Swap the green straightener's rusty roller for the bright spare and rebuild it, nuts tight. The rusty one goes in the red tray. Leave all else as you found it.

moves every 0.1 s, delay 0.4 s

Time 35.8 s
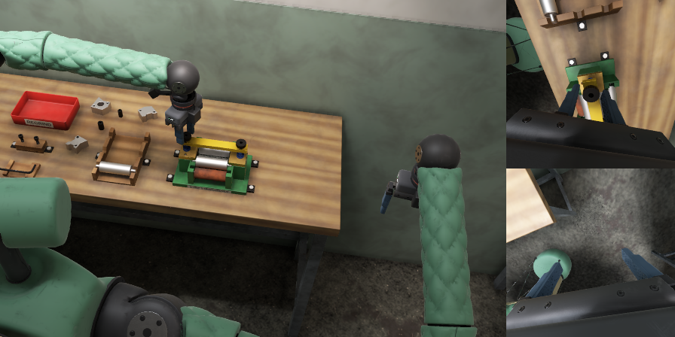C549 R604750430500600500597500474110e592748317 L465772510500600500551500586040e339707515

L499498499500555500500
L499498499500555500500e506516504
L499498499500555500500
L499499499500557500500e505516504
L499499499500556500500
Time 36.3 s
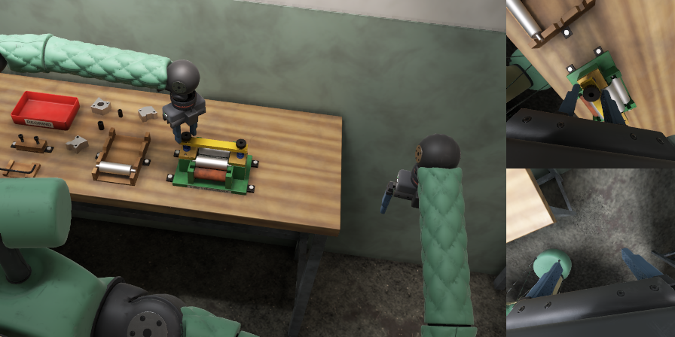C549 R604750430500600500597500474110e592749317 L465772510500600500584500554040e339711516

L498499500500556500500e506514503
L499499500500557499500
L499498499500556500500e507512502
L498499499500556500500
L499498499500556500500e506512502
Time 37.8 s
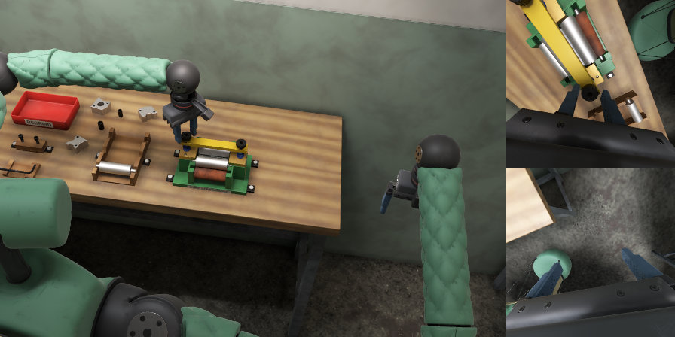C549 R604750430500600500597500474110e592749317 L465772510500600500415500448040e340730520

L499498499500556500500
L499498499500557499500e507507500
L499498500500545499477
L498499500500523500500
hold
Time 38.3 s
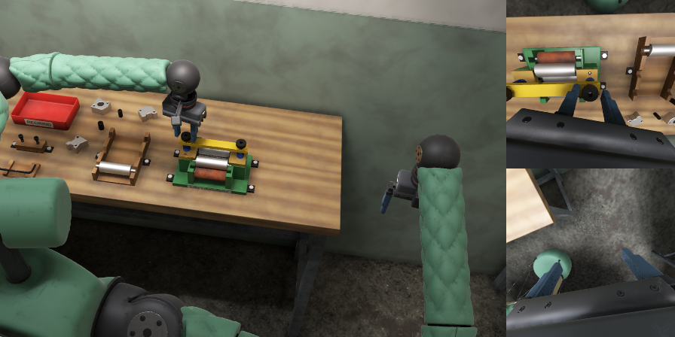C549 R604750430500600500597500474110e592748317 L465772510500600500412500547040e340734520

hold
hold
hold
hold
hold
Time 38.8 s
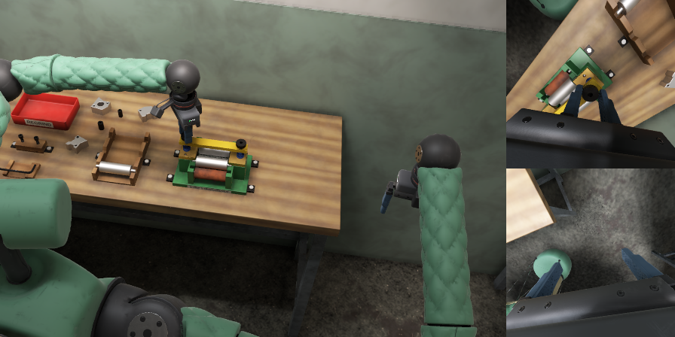C549 R604750430500600500597500474110e592749317 L465772510500600500457500590029e341735521

L499499499500477500500
L499499499500453500500
L499499499500444500500e503495500
L498499500500445500500
L498499500500444500500e504493499
L498499500500443500500
L498499500500443500500
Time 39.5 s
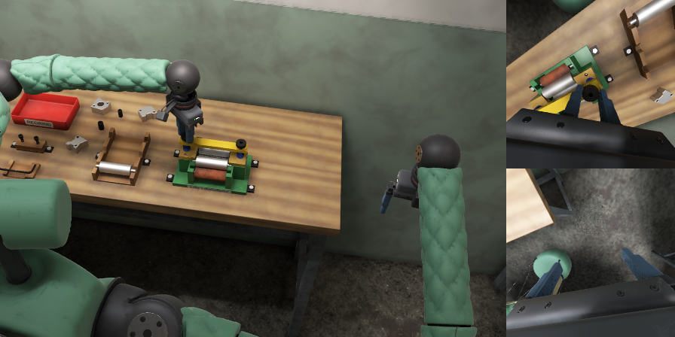C549 R604750430500600500597500474110e592749317 L465772510500600500429500570029e341735521

L498499500500444500500e505493499
L498499500500444500500
L498499500500444501500e505492499
L497499500500444501500
L497499500500443500500e503493499
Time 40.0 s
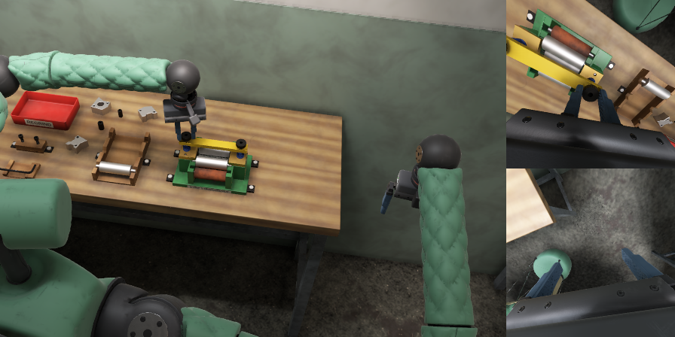C549 R604750430500600500597500474110e592749317 L466772510500600500404500474029e340731520

L497499499500444501500
L497499499500445501500e506490498
L497499499500444500500
L497499499500444500500e505490498
L497499499499443500500
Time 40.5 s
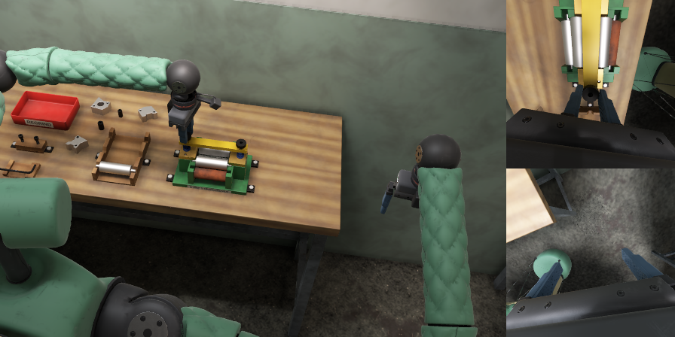C549 R604750430500600500597500474110e592748317 L466771510501600500476500403029e339726520

L497499498499444500500
L497499498499444500500e505490498
L497499498499444500500
L497499498499444500500
L498499498499443500500e506490497
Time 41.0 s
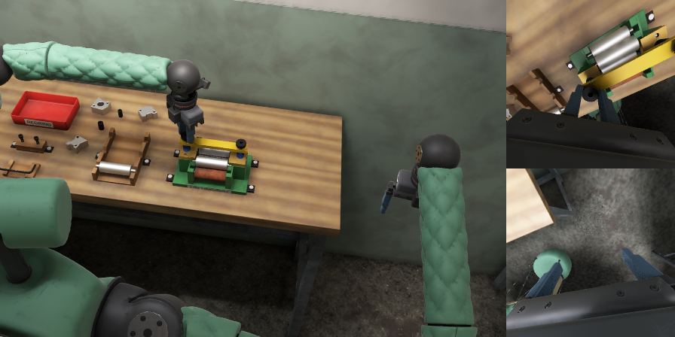C549 R604750430500600500597500474110e592749317 L466771510500600500572500430029e339720518

L498499498499444500500
L498499498500444500500
L498498498500445500511e507486496
L498499498500462500500
L499498499500485500500
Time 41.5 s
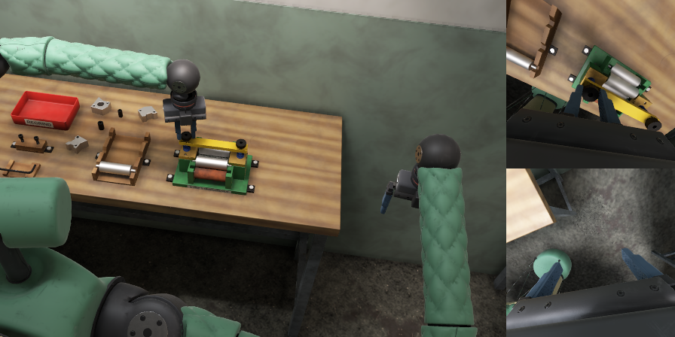C549 R604750430500600500597500474110e592748317 L466771510500600500596500528029e339713517

hold
L499498499500501500500
L498499499500519500500
L498499499500541500500
L498499500500554500500e505518505
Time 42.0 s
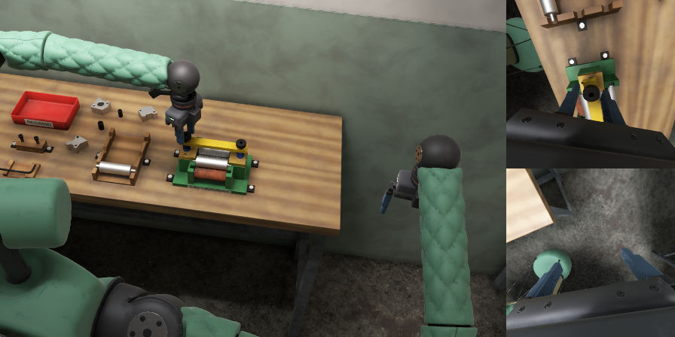C549 R604750430500600500597500474110e592749317 L466771510500600500551500586040e339707515

L499498499500556500500
L499498499500556500500e506516504
L499499499500557500500
L499499499500555500500e506514503
L498499499500555500500
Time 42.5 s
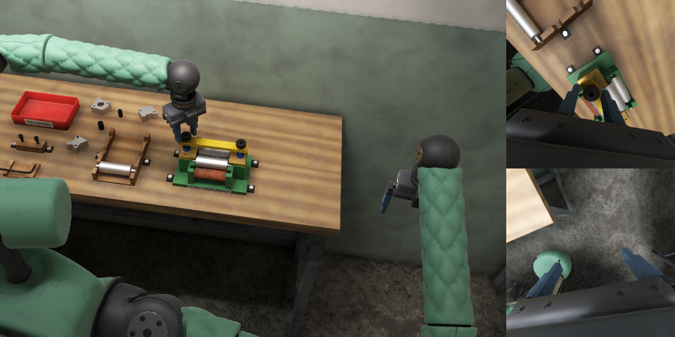C549 R604750430500600500597500474110e592748317 L465771510500600500586500550040e339711516

L499499499500556500500e506514503
L499499500500556500500
L499498500500556500500
L498499499500557500500e506513502
L498499499500556500500
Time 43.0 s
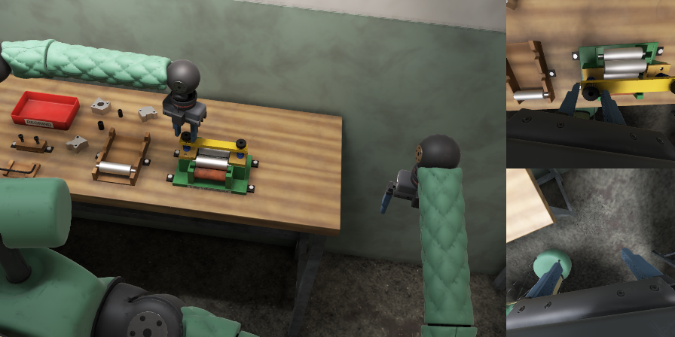C549 R604750430500600500597500474110e592749317 L465771510500600500587500450040e339718518

L499498499500556500500e505512502
L499498499500556500500
L499498499500555500500e507509501
L499499499500556500500
L499499500500556499500
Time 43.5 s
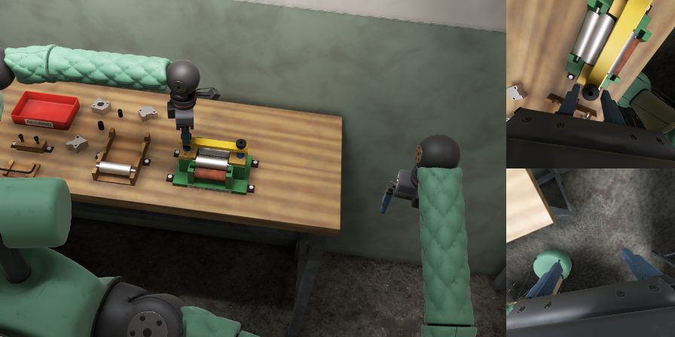C549 R604750430500600500597500474110e592748317 L465771510500600500499500400040e339725519

L498499500500556499500e506511501
L498499499500556500500
L499498499500557500500e506509501
L499499499500556500500
L499499499500556500500e505509501
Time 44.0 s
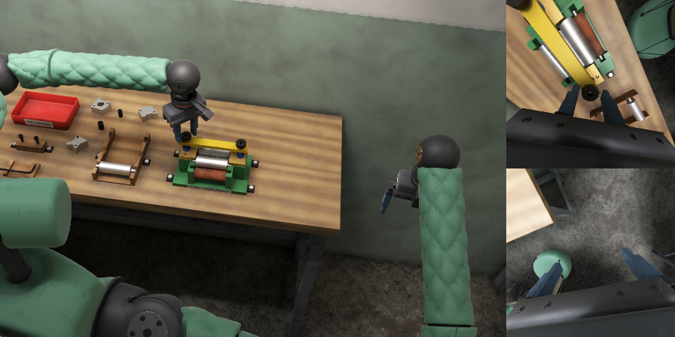C549 R604750430500600500597500474110e592748317 L466771510500600500413500450040e340730520

L499499499500556500500
L499498500500555499477e507506500
L498499499500542499500
L498498499500520500500
hold
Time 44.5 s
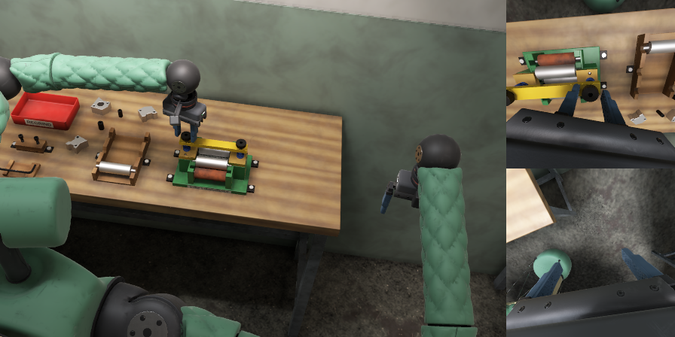C549 R604750430500600500597500474110e592748317 L466772510500600499414500551040e341734521

hold
hold
L499498499500476500500
L498498499501453500500
L498498499501445500500e505494499
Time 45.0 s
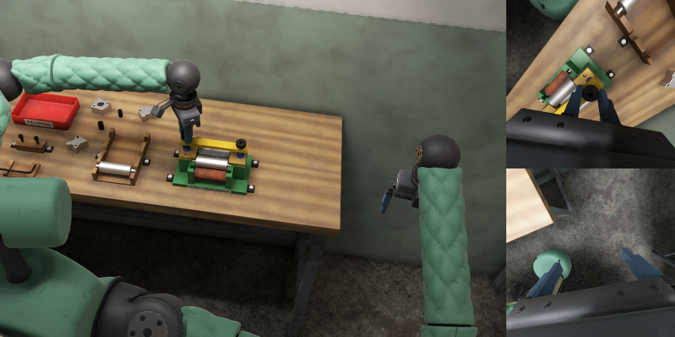C549 R604750430500600500597500474110e592748317 L466771510500600500457500590029e341735521

L498498499500444500500
L498498499500444500500
L498498499500444500500e505492499
L498498499500445500500
L498498499500444500500
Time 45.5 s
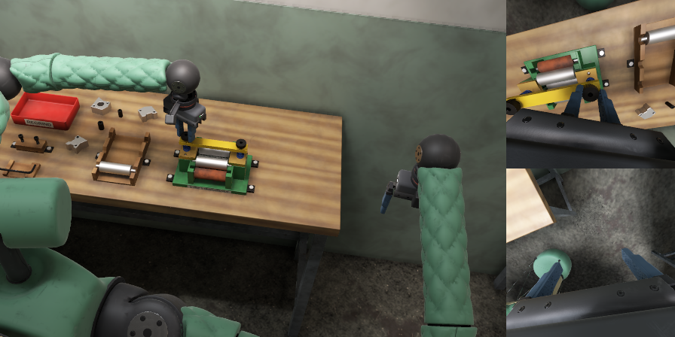C549 R604750430500600500597500474110e592749317 L466771510500600500411500545029e340734520

L498498499500444500500e504492499
L498498499500444500500
L498498499500443500500
L497498499500443500500e504494499
L497498499500444500500
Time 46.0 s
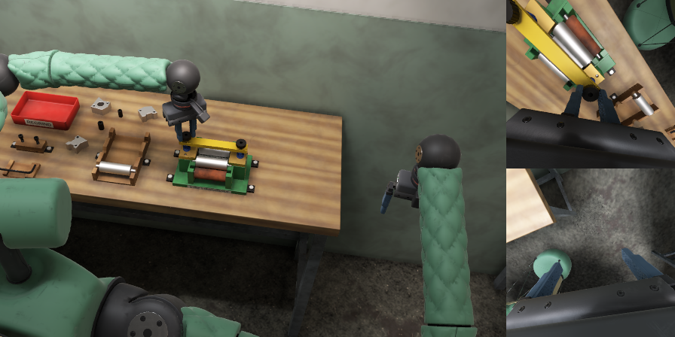C549 R604750430500600500597500474110e592749317 L466771510500600500416500446029e340730520

L497498499499443500500e504489498
L497498499499442500500
L497498499500443501500
L498498499500443501500e507490498
L498498499500443500500
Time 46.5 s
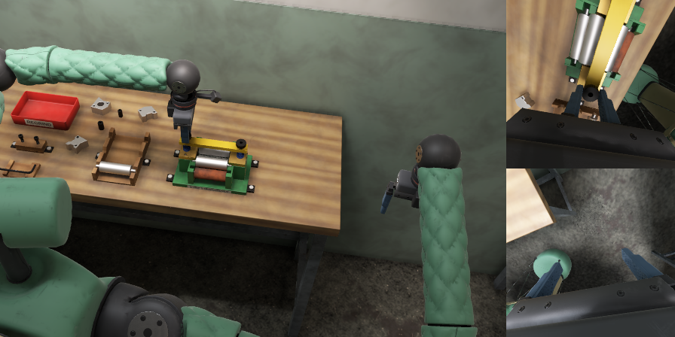C549 R604750430500600500597500474110e592748317 L466771510500600500506500400028e339725519

L498498499500443500500
L498498499500444500500e505491498
L498498499500444500500e505487497
L498498499499444500500
L498498499500444500500e505488497
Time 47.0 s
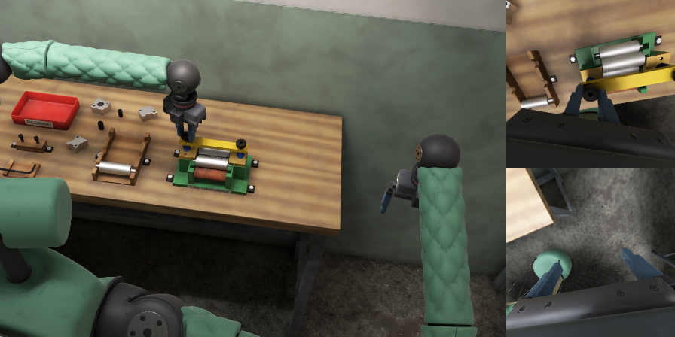C549 R604750430500600500597500474110e592748317 L466771510500600500590500456028e339719518

L498498499500445500500
L498498499500446500512e507487496
L498498499500463500500
L498498499500484500500
hold
